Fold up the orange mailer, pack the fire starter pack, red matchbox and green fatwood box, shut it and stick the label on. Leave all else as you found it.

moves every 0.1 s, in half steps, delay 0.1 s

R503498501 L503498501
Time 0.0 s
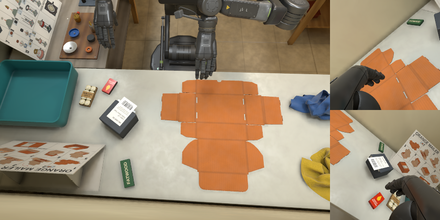C568 R438681409500600500494500400096t515488623i521606624m504606625r487607622l472604602e393622497 L524688376500600500506500600096t515512623i521394624m504394625r487393622l472396602e604656407

B497504500
B491513501
B482526501
B473537501
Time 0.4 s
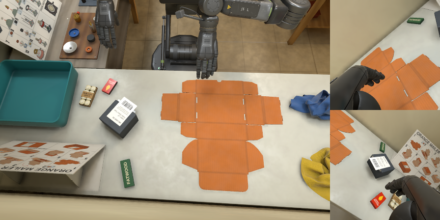C568 R442681411501600501494501400096t515488623i521606624m504606625r487607622l472604602e399622500 L529689378501600501506499600096t515512623i521394624m504394625r487393622l472396602e610656410

B468545501
B465548502
B466547502
R495502497 B470542502
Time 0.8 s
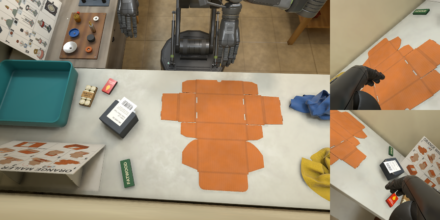C568 R465680425500600500495500400096t515488623i521606624m504606625r487607622l472604602e419622512 L551688392500600500505500600096t515512623i521394624m504394625r487393622l472396602e630656424

B477534501
B485522501
hold
L493500498
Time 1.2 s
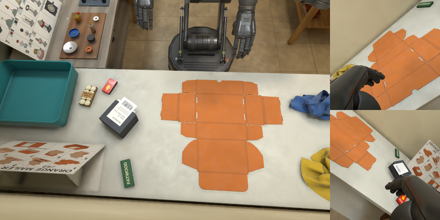C568 R476680431500600500495500400096t515488623i521606624m504606625r487607622l472604602e429622518 L563688399500600500505500600096t515512623i521394624m504394625r487393622l472396602e641656430

hold
hold
hold
hold
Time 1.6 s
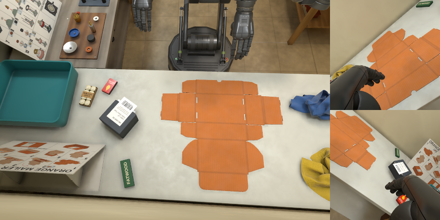C568 R474681430500600500495500400096t515488623i521606624m504606625r487607622l472604602e429622518 L561688398500600500505500600096t515512623i521394624m504394625r487393622l472396602e640656430

hold
hold
R501498502 L501498502
E509504
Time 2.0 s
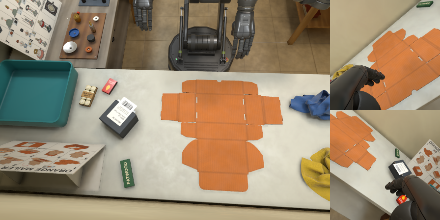C568 R474681430500600500495500400096t515488623i521606624m504606625r487607622l472604602e429622518 L561688398500600500505500600096t515512623i521394624m504394625r487393622l472396602e640656430

E530513
E552523
E561526
E546520
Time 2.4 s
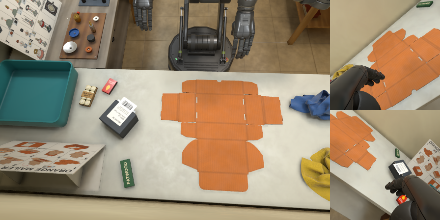C568 R475681431500600500495500400096t515488623i521606624m504606625r487607622l472604602e429622518 L561688398500600500505500600096t515512623i521394624m504394625r487393622l472396602e640656430

hold
hold
hold
L502498502
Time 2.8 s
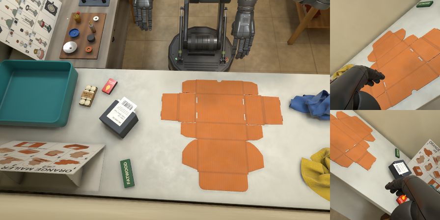C568 R475681430500600500495500400096t515488623i521606624m504606625r487607622l472604602e429622518 L561688398500600500505500600096t515512623i521394624m504394625r487393622l472396602e640656430

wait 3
Lt514491502i501494498m500497500
Lt545464498i502482491m500486497r499494498l499499499
Lt559434481i504473484m500477494r498484493l497496498
Lt542414461i505470477m500465485r496469483l493489492
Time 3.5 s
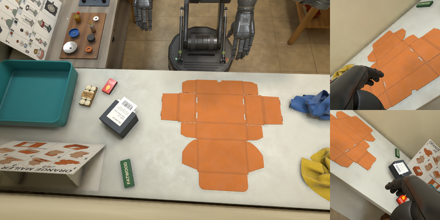C568 R475681430500600500495500400096t515488623i521606624m504606625r487607622l472604602e429622518 L561688398500600500505500600086t558481622i523379617m504380623r487387619l471396602e640656430

Lt503418453i503480483m500469482r496475485l489481483
Lt481445467i502490490m500482487r497480484l492487488
Lt479473484i501495494m501490490r499490490l495493493
Lt490492496l498497496
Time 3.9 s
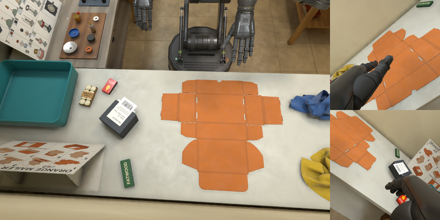C568 R475681430500600500495500400096t515488623i521606624m504606625r487607622l472604602e429622518 L561688398500600500505500600028t561399575i526361603m504350606r483357600l462381590e640656430

Lt494497500i500496496r500498497
Rt514509502i501506498m500502500 Lt497499500m500499499l499498497
Rt545536498i502518491m500514497r499507498l499501499
Rt560566481i504527484m500523494r498516493l497504498 Lt499500500i500497496
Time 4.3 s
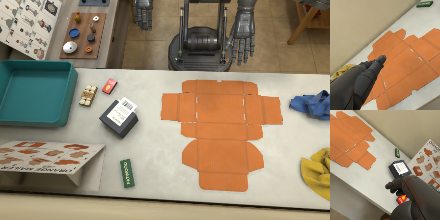C568 R475681430500600500495500400096t532498625i522611622m504610625r487608621l472604602e429622518 L561688398500600500505500600029t556396574i526358600m505347602r483355597l460378586e640656430

Rt542586461i505531477m500535485r496531482l493511492 Lt499499500i501496495
Rt502582453i503520483m500529483r496525485l489519483 Li501498497
Rt480555467i502510490m501519487r497520484l492513488
Rm501511490l495507493 Lt501500500i500498497
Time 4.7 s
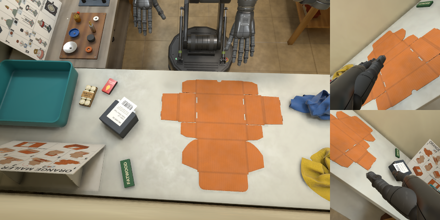C568 R475681430500600500495500400035t568594579i526641601m504647608r483639604l462619591e429622518 L561688398500600500505500600028t555396574i527358599m505347602r483355597l460377585e640656430

Rt491508495i500503496r499506494l498503496 Lt501500500i500497496
Rt494502500i500502497
R500496500r500501499l499502497 Lt499500500i500498497
R494496498498502498500 Lt501500500
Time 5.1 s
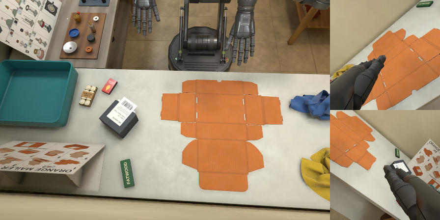C568 R474681430500600500495500400030t556603575i527643597m505653602r482645598l460622587e429622518 L561688398500600500505500600029t556396574i527357598m505347602r483355597l460377585e640656430

R486494493496504494500t500501499 Lt499500500
R473492489493508490500r500499500
R463490484493510486500r500499500 Lt499500500i501497496
R455492478493510482500r500499500
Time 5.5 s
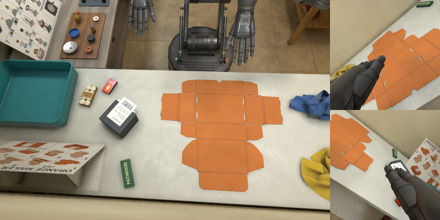C568 R470680428506600497490497400029t556604574i527643597m505653602r483641603l460622586e426628520 L561688398500600500505500600029t555396574i526358599m505347602r483355597l460377585e640656430

R449496475491512480500r500504495
R444502471491512478500e468574508
R444510465491512476500e468584500 Li500498497
R448522459493508474500e467594488
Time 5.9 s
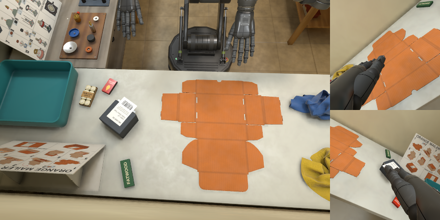C568 R460680422520597490482494402029t556604574i527643597m505653602r483641602l460622586e420641522 L561688398500600500505500600029t555396574i527358599m505347602r483355597l460377585e640656430

R455534454493506474500e473598477 Li500497496
R467544448495502474500e478600461
R483554439497498478500e481598449 Li500497496
R500560428499494480500 Li500498498
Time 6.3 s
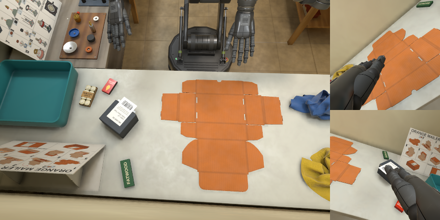C568 R453688412536592487480494402029t556604574i527643597m505653602r483641602l460622586e415660515 L561688398500600500505500600029t555396574i527357598m505347602r483355597l460377585e640656430

R522564421501490484500e497584412
R542566416503484490500e507570400 Li500498497
R560560415502480496500e516554393 Li500498498
R573554414502478502500e524538387 Li500500499
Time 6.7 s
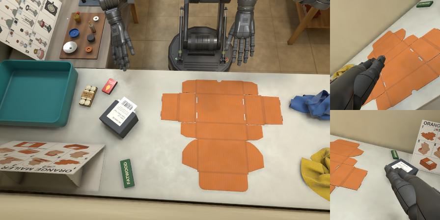C568 R460701396545589492489497401029t556604574i527643597m505653602r483641602l460622586e416674497 L561688398500600500505500600030t555396574i527355596m505347602r483355597l460377585e640656430

R582546418502476508500e532522386 Li500501501
R586536419501474516500e538504386
R584526425499474522500e544488391
R580518432497476524500e547476399
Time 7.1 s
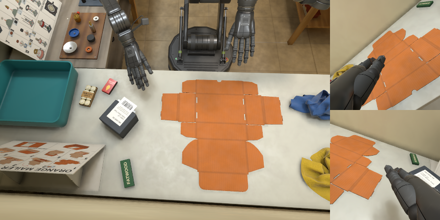C568 R475709380538592501506499400029t556604574i527643597m505653602r483641602l460622586e423676475 L561688398500600500505500600030t555396574i527356596m505347602r483355597l460377585e640656430

R571508438496478528500e549466409
R561502445496480530500e552460417
R549494451496482530500e550454429
R540490458494484530500e547454441
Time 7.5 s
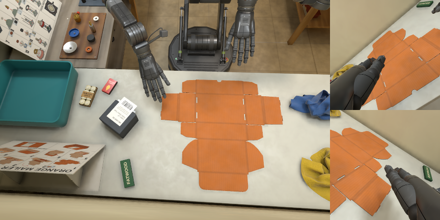C568 R486711369520598504520500402029t556604574i527643597m505653602r483641602l460622586e433669459 L561688398500600500505500600030t555396574i527356597m505347602r483355597l460377585e640655430

R530486464493488526500e542458454
R522484471493490524500e536464464
R515486477495492518500e530470470
R511488485495494514500e521478481
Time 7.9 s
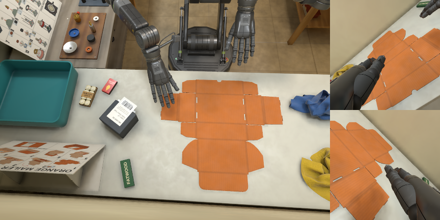C568 R490709363504600501528500404029t556604574i527643597m505653602r483641602l460622586e439661452 L561688398500600500505500600030t555396574i527356597m505347602r483355597l460377585e640655430

R506492492496498508500
hold
hold
hold
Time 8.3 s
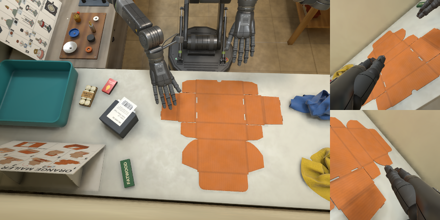C568 R490708361500600500528500404029t556604574i527643597m505653602r483641602l460622586e441660451 L561688398500600500505500600030t555396574i527356597m505347602r483355597l460377585e640655430

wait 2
R502496504
hold
R502494504
hold
R502496502
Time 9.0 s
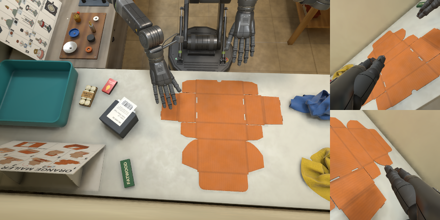C568 R491708362500600500529500404029t556604574i527643597m505653602r483641602l460622586e441660451 L561688398500600500505500600030t555396574i527356597m505347602r483355597l460377585e640655430

hold
R502500500 L515506487500502500500
R502510494 L568536432500510500500
R501522488 L625570375500518500500
R503534484 L654590350500522502500e601568555
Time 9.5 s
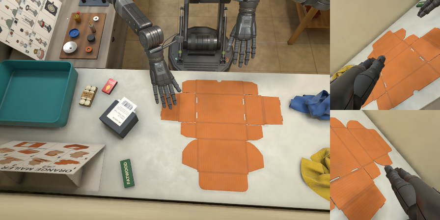C568 R490709361500600500528500404029t556604574i527643597m505653602r483641602l460622586e441661450 L568692391501600500509500600030t555396574i527356597m505347602r483355597l460377585e649661434

R503536486 L645590362498524502500e575556548
R499538490 L620584387498522500500e546544534
R496540492500500500500 L601580404496520500500
R500542494 L584574421496518500500
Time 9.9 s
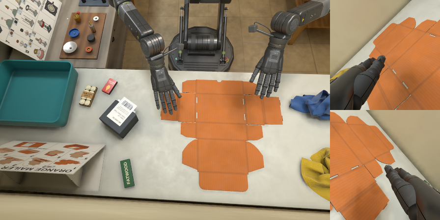C568 R491716358500600500528500404029t556604574i527643597m505653602r483641602l460622586e443664449 L593709366500600501524499597030t555396574i527356597m505347602r483355597l460377585e660670441

R500542494 L572572432498516500500
R502540496 L559564447498514500500
R500538498 L548558457498514500500
R500536500e508512494 L538552468498512500500
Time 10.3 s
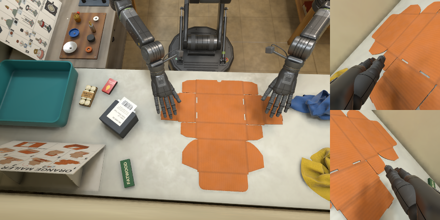C568 R491725356500600500529500404029t556604574i527643597m505653602r483641602l460622586e444668447 L606722354500600501534499594030t555396574i527356597m505347602r483355597l460377585e659677441

R498530500 L531544474498510500500
R498518500 L517526487
hold
hold
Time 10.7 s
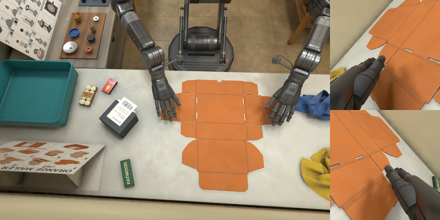C568 R491730356500600500529500404029t556604574i527643597m505653602r483641602l460622586e445669447 L611730349500600500539500592030t555396574i527356597m505347602r483355597l460377585e658680441

hold
L500498502
hold
hold
L498496502
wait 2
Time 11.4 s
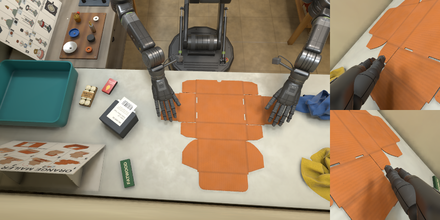C568 R491730356500600500529500404029t556604574i527643597m505653602r483641602l460622586e445669447 L611730349500600500539500592030t555396574i527356597m505347602r483355597l460377585e658680441

hold
R502522502 L502522504
R506546502500498500500 L506546506
R506560502 L506560506
R502548504 L502548506e496516500
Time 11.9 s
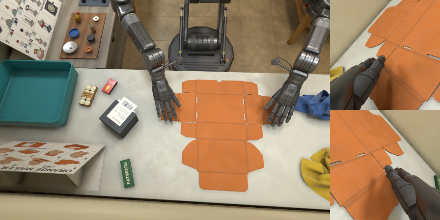C568 R491736356500600501529500404029t556604574i527643597m505653602r483641602l460622586e446673446 L612736350500600500539500592030t555396574i527356597m505347602r483355597l460377585e658683441

R497528518 L497526518
R494510536 L496508536
R491504559r499503496 L493502556
R490504573m500498502 L492500571
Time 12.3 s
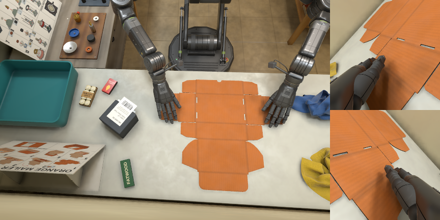C568 R491740359500600499530499404030t556604574i527644596m505655600r483643600l460622586e442674450 L612740354500600499539501592031t555396574i527356596m504345600r483355597l460377585e662683445

R489502585r499502496e452490547 L488500581m501502503
R487502593m499497503r500502496e451488553 L489500589m501503504
R487502597r500502495 L487500593
R487502597m500497504 L487500593m501504504
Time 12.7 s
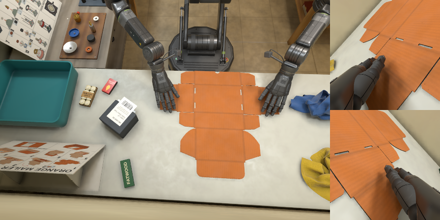C568 R489740375500600499529499404030t556604574i527644596m504654600r482644599l460622586e433672460 L610740369500600499539501592031t555396574i527356596m504345600r483355597l460377585e670683453

R487502591r500501497 L487500589
R488502583r500501500 L490500581
R492502569r500500502 L491500565m501504504
R493502554m501496505 L493500550
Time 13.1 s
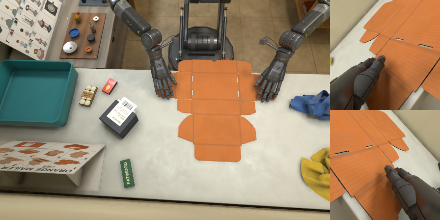C568 R487740390500600499529499404030t556604574i527644596m504655600r482646595l460622586e425673470 L608740385500600499539501592030t555396574i527356596m504346601r483355597l460377585e676683461

R496502532 L496500530m501504505
R497502516 Le502492502
Rm501496504 Lm502504505
hold
